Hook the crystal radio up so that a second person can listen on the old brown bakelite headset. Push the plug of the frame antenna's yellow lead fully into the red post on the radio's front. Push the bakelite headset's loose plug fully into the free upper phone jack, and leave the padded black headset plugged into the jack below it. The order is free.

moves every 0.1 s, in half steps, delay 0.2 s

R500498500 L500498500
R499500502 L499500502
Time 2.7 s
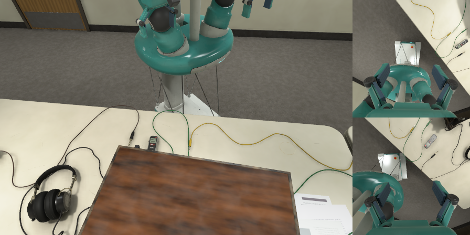C549 R484582410500600500420500440096e452525475 L564578430500600500420500440096e571533501

R499506502e500508500 L499506502e500508500
R499514502e500520500 L500514500e500520500
R500524500e500528500 L500524500e500528500
R500532500e500534500 L500532500e500534500
R500538500e500538500 L499538502e500538500
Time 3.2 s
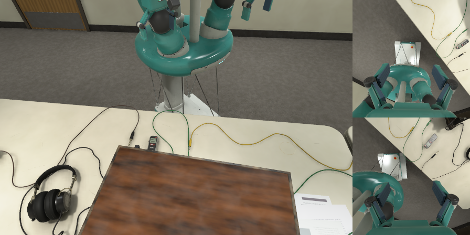C549 R484586410500600500420500440096e452529475 L564582430500600500420500440096e571536501

R499544502e500540500 L499544502e502540501
R499546502e500540500 L500546500e502540501
R500544500e500540500 L500544500e502540501
R500538500e500540500 L500538500e500540500
R500536500e500540500 L499536502e500540500
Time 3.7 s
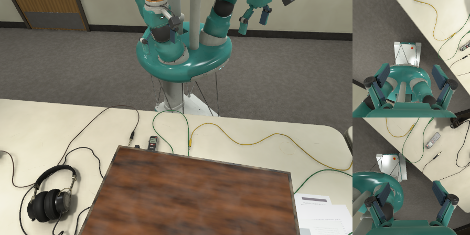C549 R484598410500600500420500440096e452537475 L564594430500600500420500440096e571545501

R500538500e500540500 L499538502e500540500
R499536502e500540500 L499536502e500540500
R499538502e500540500 L500536500e500540500
R500536500e500540500 L500536500e500540500
R500538500e500540500 L500538500e500540500
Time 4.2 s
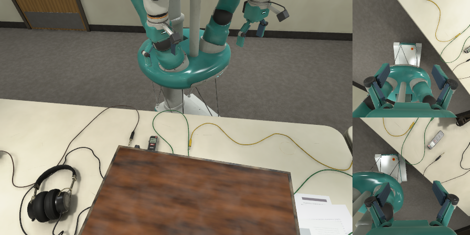C549 R484610410500600500420500440096e452551475 L564606430500600500420500440096e571558501

R500538500e500540500 L500538500e500540500
R499536502e500540500 L499536502e500540500
R499538502e500540500 L499538502e500540500
R500536500e500540500 L499536502e500540500
R500538500e500540500 L500538500e500540500
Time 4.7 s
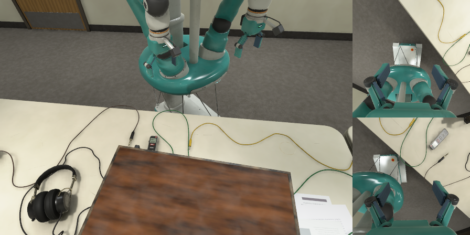C549 R484621410500600500420500440096e452562475 L564617430500600500420500440096e571569501

R500536500e500540500 L500536500e500540500
R497538501e500540500 L500538500e500540500
R499538502e500540500 L500538500e500540500
R500538500e500540500 L499538502e500540500
R500536500e500540500 L499536502e500540500
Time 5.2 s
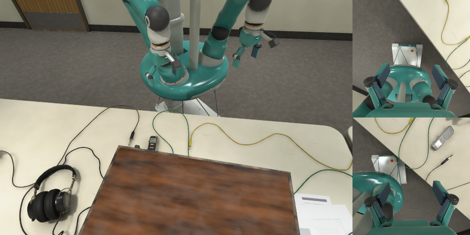C549 R484632410500600500420500440096e452573475 L564628430500600500420500440096e571581501

R500538500e500540500 L498536499e500540500
R499534502e500540500 L498534499e498540499
R499536502e500540500 L500536500e500540500
R500538500e500540500 L499538502e500540500
R500538500e500540500 L499538502e500540500
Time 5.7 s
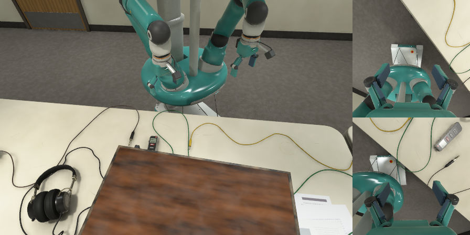C549 R484643410500600500420500440096e452584475 L564639430500600500420500440096e571592501

R500534500e500540500 L500534500e500540500
R499526502e500540500 L500526500e498540499
R500516500e500530500 L500518500e498530499
R500508500e500514500 L500508500e500516500
hold
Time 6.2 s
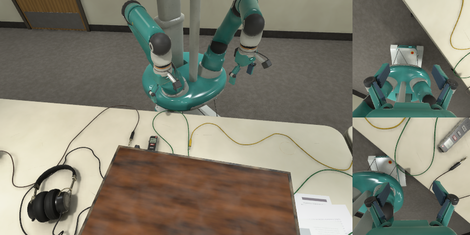C549 R484652410500600500420500440096e452595475 L564648430500600500420500440096e570602501

hold
hold
hold
hold
R477500488490512497489
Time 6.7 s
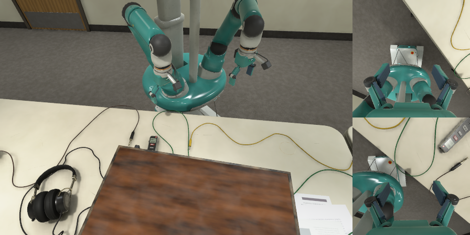C549 R484652410500600500420500440096e452595475 L564648430500600500420500440096e571603501

R456500476480524495479
R449500472477528493500
R450502470476530495474
R450504470476530495500
R449506472476528495489
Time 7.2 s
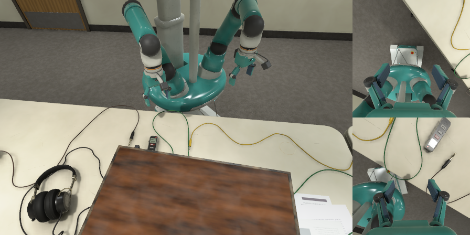C549 R474653404503599484410496458064e451595483 L564648430500600500420500440096e571603501

R449508472478528495500
R451510473478530495484
R451512473476530495500
R451514473476528495488
R453520474476528495500
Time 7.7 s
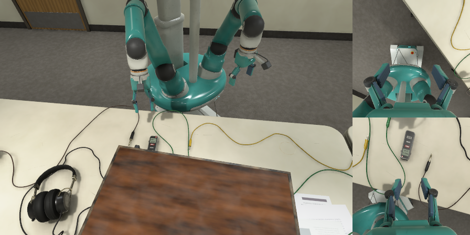C549 R461656397501593464402495483043e454594489 L564648430500600500420500440096e571603501

R456526476476530495500
R463532479478528495500
R472536484482524495500
R482534491490514497500
R491526496
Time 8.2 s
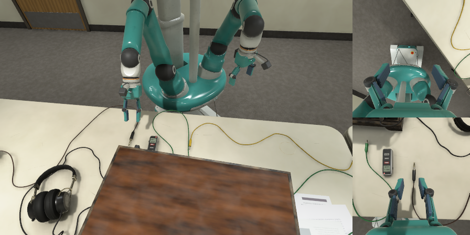C549 R449664390493583444401500512036e460592490 L564648430500600500420500440096e571603501

R498514499
R499504502
hold
hold
hold
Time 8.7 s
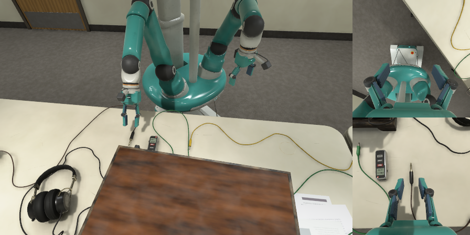C549 R448668390492582443401500514036e460592488 L564648430500600500420500440096e571603501

hold
R500496500
hold
hold
hold
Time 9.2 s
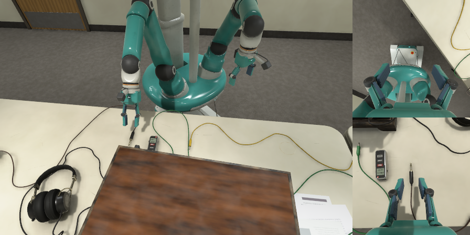C549 R448668390492582444401500514036e460592488 L564648430500600500420500440096e571603501

R499518493499500502495
R498538486499500502490
R498544486
R500538491
R499528497
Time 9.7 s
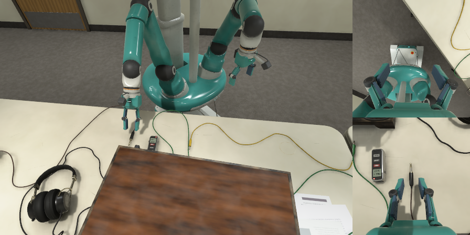C549 R447674387492582443401499514032e460592485 L564648430500600500420500440096e571603501

R498518499
hold
R500500500
hold
R500498500500498500474
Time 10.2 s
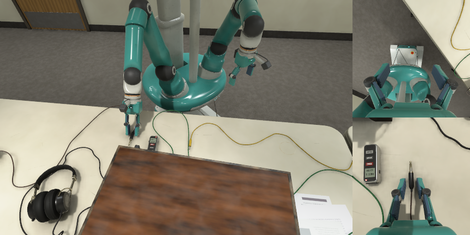C549 R447680387492582443401500514026e459593480 L564648430500600500420500440096e571603501

hold
hold
hold
hold
hold
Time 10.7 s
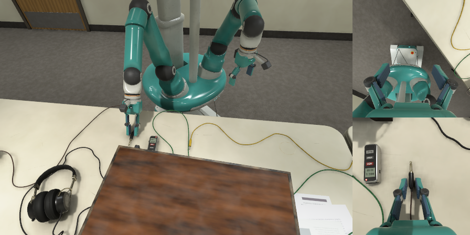C549 R447680387492582443401500513011e459593479 L564648430500600500420500440096e571603501

hold
hold
R499492502
R499480502
R499464497
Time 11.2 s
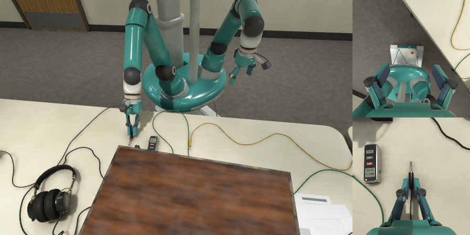C549 R447679387492582443401499513011e459593480 L564648430500600500420500440096e571603501

R499448493
R499452493
R500474496
hold
hold
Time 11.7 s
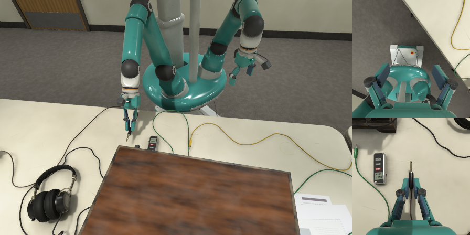C549 R447670385492582443401499513011e459592484 L564648430500600500420500440096e571603501

R499498502
R504492496498502499500
R517474479
R534460459500502500500
R548458441
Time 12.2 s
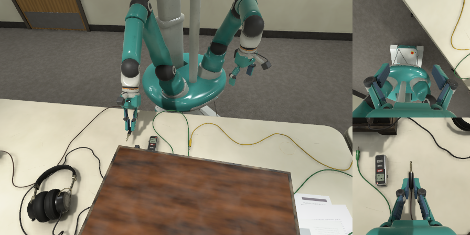C549 R449667383492582443401500514011e458593483 L564648430500600500420500440096e571603501

R556464429500502500500
R557468426498504499500
R550474427
R540480433498502499500
R528486440498502499500
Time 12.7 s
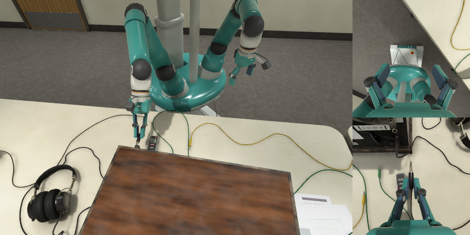C549 R463658365490582443401500517011e456595467 L564648430500600500420500440096e571603501

R517490448
R510492458
R502494470
R498496481
R497498492
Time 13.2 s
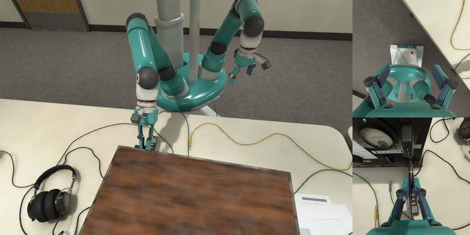C549 R468656352490582443402500518011e459598455 L564648430500600500420500440096e571603501

hold
R500496500500502500500
hold
hold
hold
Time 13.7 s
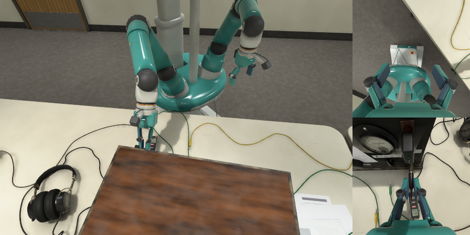C549 R468656350489581443402500519011e459598453 L564648430500600500420500440096e571603501

R498498495
R497498487500498500500
R496498485
R496498487
R496498485
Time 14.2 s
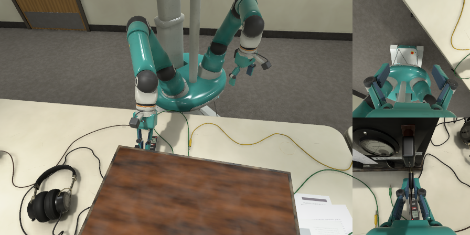C549 R467656348490582443402500518011e460599451 L564648430500600500420500440096e571603501

R496496480
R495498479
R495498479497500501500
R496500480
R496500480
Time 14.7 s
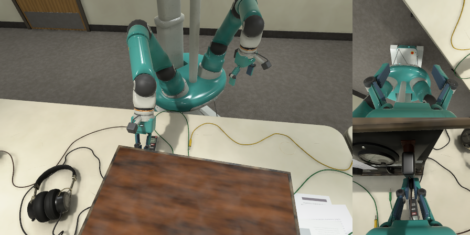C549 R466656343490582443402500518011e461601447 L564648430500600500420500440096e571603501

R496502478
R496502480496500500500
R495502484
R496502485
hold
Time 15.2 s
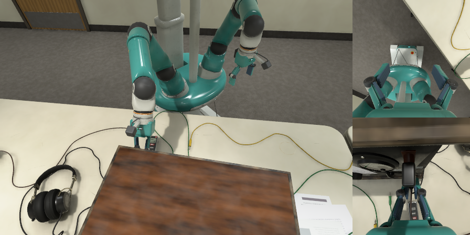C549 R466656341489581442402500518011e461602445 L564648431500600500420500440096e571603501

hold
R498500495499500502500
R500498500500500500500
R499496502
hold
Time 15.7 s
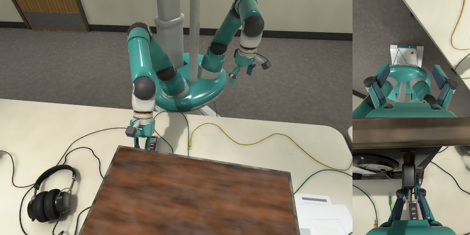C549 R466656341489581443402500518011e461602445 L564648430500600500420500440096e571603501

hold
R499496502500500500510
hold
hold
hold
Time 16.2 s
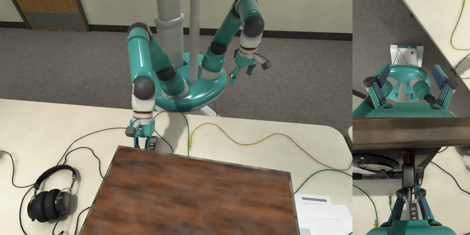C549 R466656341490581443402500518014e461602445 L564648430500600500420500440096e571603501

hold
hold
R504492511
R511478528
R523466547503500499500
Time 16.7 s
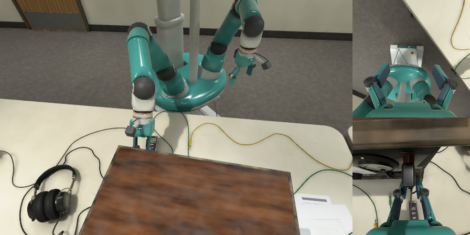C549 R466656341490581443402500518021e461602446 L564648430500600500420500440096e571603501

R541462565509498500500
R558468572514498498504
R571476572515498496500
R581490570515498496509
R587502566517500497500
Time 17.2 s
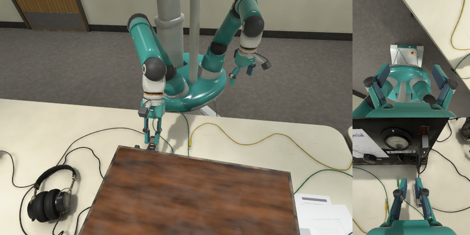C549 R477648356491585448401500517021e461598454 L564648430500600500420500440096e571603501

R587516559517500497504
R586532552517498497500
R576544545515498496500
R561552535515498496500
R542554523513498497500
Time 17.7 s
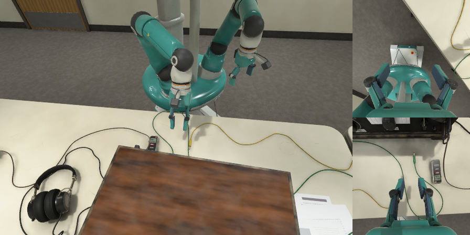C549 R500653372493592461401499516034e464596456 L564648430500600500420500440096e571603501

R526552515510498498500
R515544510506500496503
R507534504504500497503
R502520501500500500503
R499506502500500500503
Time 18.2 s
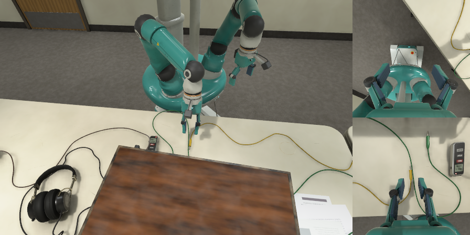C549 R509668377495595470401500515034e468598451 L564648430500600500420500440096e571603501

R499500502
hold
hold
hold
hold
R499514493500500500489
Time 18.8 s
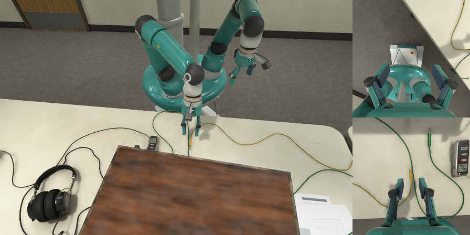C549 R509669377495595470401500515037e468598450 L564648430500600500420500440096e571603501

R498532486500498500480
R498536486
R498530490498500499479
R500522496
R501516498
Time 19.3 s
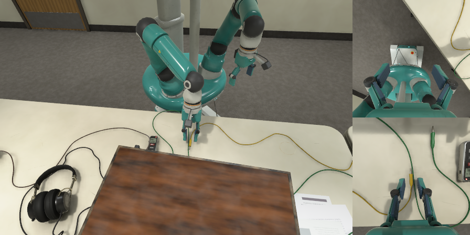C549 R508676375496595470401500515024e469599448 L564648430500600500420500440096e571603501

R507506499
R513500500
R521498499
R521498497
R513504497
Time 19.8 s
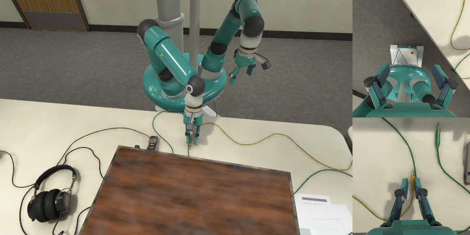C549 R511679374496595469401500515016e471600445 L564648430500600500420500440096e571603501

R503508499
R500510500
R500508500500498500484
L500498500
hold
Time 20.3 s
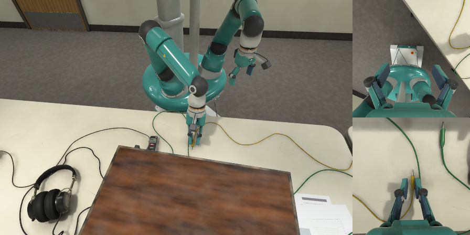C549 R513679374495595469401500515016e472600444 L564648430500600500420500440096e571603501

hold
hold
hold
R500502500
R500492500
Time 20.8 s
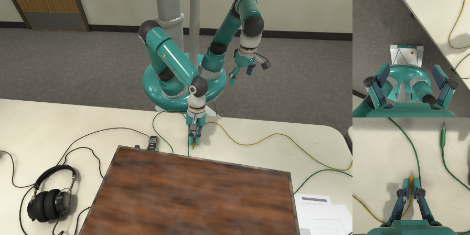C549 R513679374495595469401500514008e472600444 L564648430500600500420500440096e571603501

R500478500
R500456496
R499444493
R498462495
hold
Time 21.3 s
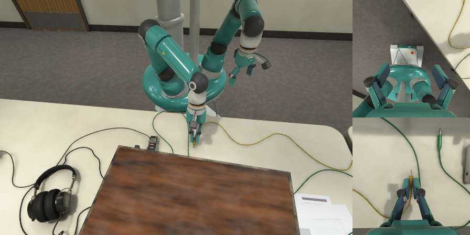C549 R513673373496595469401500514008e472600445 L564648430500600500420500440096e571603501

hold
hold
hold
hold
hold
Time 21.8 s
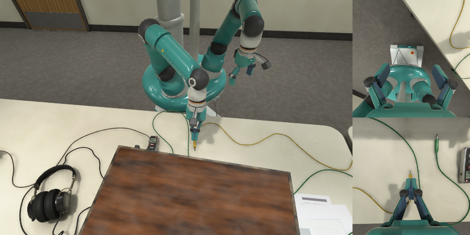C549 R513670372496595469401500514000e472599446 L564648430500600500420500440096e570603501

R500498500500500500519
hold
hold
R499496502
hold
hold
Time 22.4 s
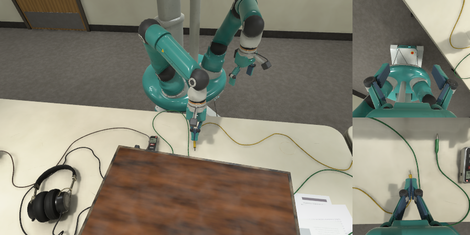C549 R513670372496595469401500514003e472599446 L564648430500600500420500440096e570603501

R500502500
R500516500500494500500
R499532502500486500500
R501536503500484500500
R502532501500488500500
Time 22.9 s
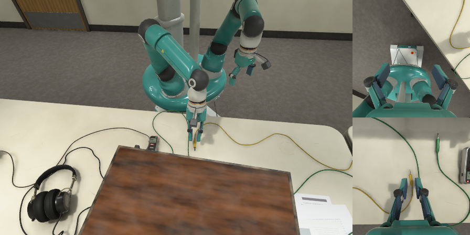C549 R513672372496595469401500512019e472600446 L564648430500600500420500440096e571603501

R500522500500492500500
R499514502
R499506502500498500500
hold
hold
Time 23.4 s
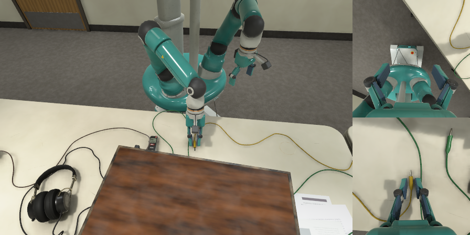C549 R513680373499595468400500502019e471600444 L564648430500600500420500440096e571603501

R500502500503500499491
R500502500502500501491
R499502502500500500490
hold
R499502502500500500486
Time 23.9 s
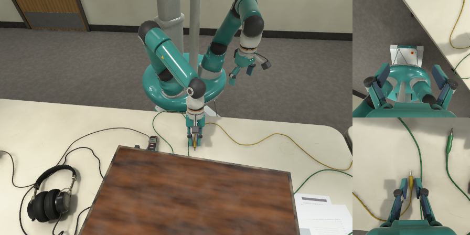C549 R513680373499595469400500502014e472600444 L564648430500600500420500440096e571603501

hold
hold
hold
R500500500
R500490500
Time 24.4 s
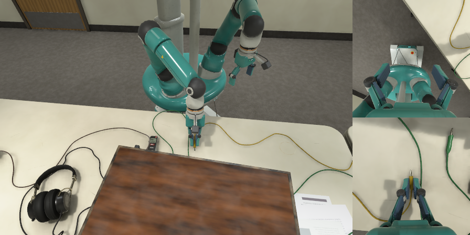C549 R513680373500595469400500501009e471600444 L564648430500600500420500440096e571603501

R500476500
R500454496
R499442493
R500462496
R499486497
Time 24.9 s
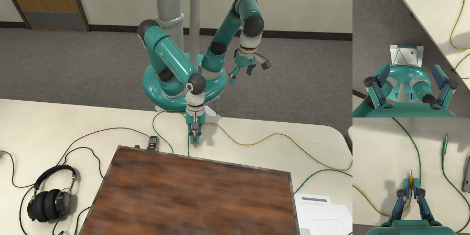C549 R513673372500595469400500502008e471600445 L564648430500600500420500440096e570603501

hold
hold
R513476491498502486500
R527456482498504472500
R534450477497504467500
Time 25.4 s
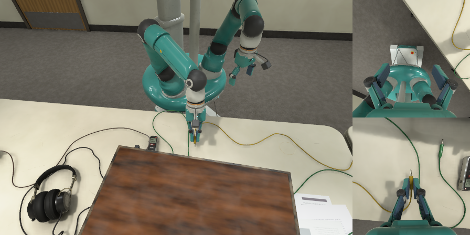C549 R513670371501595469400501502008e471600446 L564648430500600500420500440096e570603501

R542452474495504466500
R547456470496504464500
R547460468496504464500
R547464468496504464500
R549464469496504464500
